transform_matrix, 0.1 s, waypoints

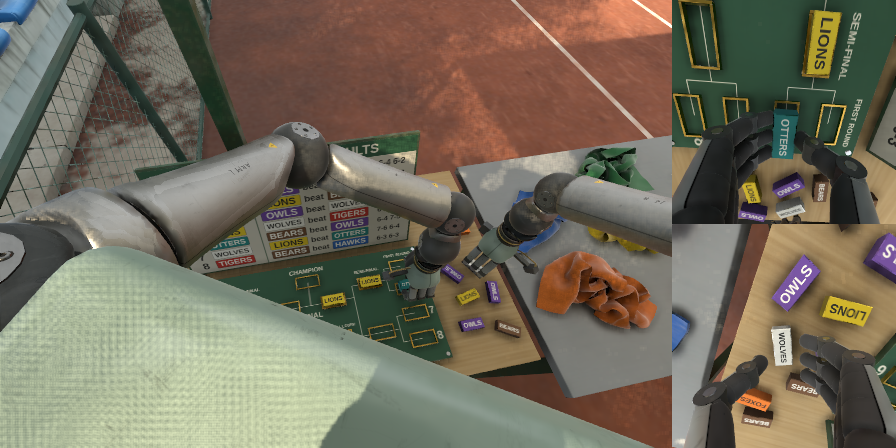R 541 -245 58, 0 1 -100, -86 51 1, 36, tips 0 -28 145, 23 26 146, 0 26 147, -23 26 147. L 411 -81 62, 0 0 -100, 86 50 0, 20, tips 0 19 144, 23 -19 146, 0 -18 146, -23 -18 146. Base. Head 20 60. Camera 119 21 798, 46 17 -87, 34 -94 0
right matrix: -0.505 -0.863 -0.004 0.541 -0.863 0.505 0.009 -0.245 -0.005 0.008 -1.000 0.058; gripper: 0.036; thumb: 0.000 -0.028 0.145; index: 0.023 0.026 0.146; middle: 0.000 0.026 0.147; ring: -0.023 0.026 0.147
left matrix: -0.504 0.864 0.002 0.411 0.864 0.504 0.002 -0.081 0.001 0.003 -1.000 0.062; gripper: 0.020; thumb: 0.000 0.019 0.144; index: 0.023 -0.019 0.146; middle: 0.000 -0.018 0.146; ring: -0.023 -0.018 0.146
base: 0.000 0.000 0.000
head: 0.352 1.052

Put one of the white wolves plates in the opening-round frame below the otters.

right matrix: -0.500 -0.866 -0.008 0.541 -0.866 0.500 0.006 -0.245 -0.002 0.010 -1.000 0.058; thumb: 0.000 -0.027 0.144
left matrix: -0.504 0.864 0.002 0.412 0.864 0.504 0.002 -0.080 0.001 0.003 -1.000 0.061; gripper: 0.005; thumb: 0.000 -0.006 0.132; index: 0.023 -0.003 0.140; middle: 0.000 -0.002 0.140; ring: -0.023 -0.002 0.140
head: 0.350 1.050
